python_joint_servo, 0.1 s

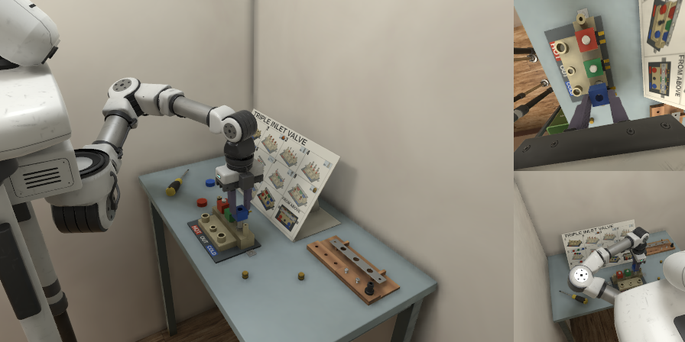R joints -63 111 77 129 66 87 -157, 592 -36 110, 0 1 -100, 100 0 0, 31. Torso joints 546. Base. Camera 208 -750 646, 46 75 -47, 86 -51 1
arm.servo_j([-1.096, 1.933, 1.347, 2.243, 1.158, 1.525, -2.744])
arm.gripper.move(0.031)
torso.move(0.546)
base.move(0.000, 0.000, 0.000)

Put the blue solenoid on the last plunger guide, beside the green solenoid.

arm.servo_j([-1.095, 1.928, 1.358, 2.250, 1.169, 1.516, -2.747])
arm.gripper.move(0.024)
